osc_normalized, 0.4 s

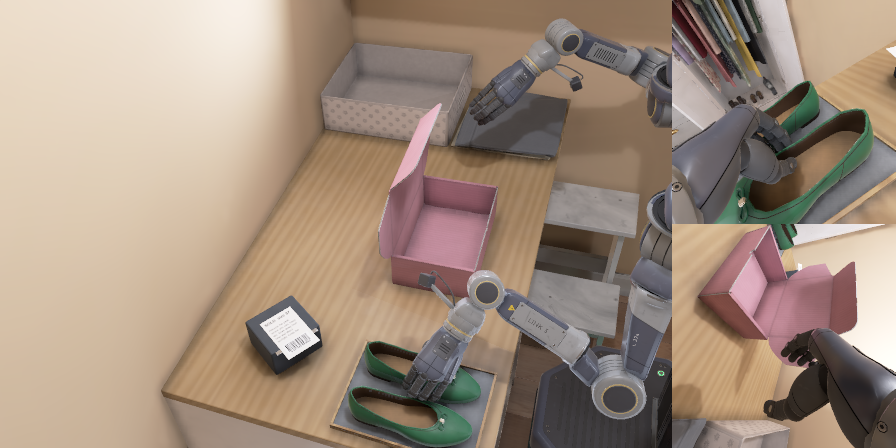R 480 -272 1021, 62 -17 -77, 26 97 -1, 67, tips 15 6 124, 21 88 126, 4 88 125, -13 89 122, -27 88 110. L 496 408 841, 35 7 -93, -20 -97 -15, 15, tips 15 -32 125, 21 -61 126, 4 -63 126, -12 -61 121, -28 -65 110. Base. Camera 288 1150 2009, 30 -66 -69, -94 -33 -9

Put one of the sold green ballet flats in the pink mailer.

[0.000, 0.000, 0.000, 0.000, 0.000, 0.000, -0.41, 0.000, 0.000, 0.000, 0.000, 0.000, 0.000, 0.000, 0.000, 0.000, 0.000, 0.000, 0.000, 0.000, 0.000, 0.000, 0.000, 0.002, -0.001, 0.000, 0.000, 0.000, 1.00, 0.001, -0.038, 0.000, 0.000, 0.047, 0.001, 0.000, 0.045, 0.002, 0.000, 0.038, -0.001, -0.001, 0.042, 0.000, 0.000, 0.000, 0.000]
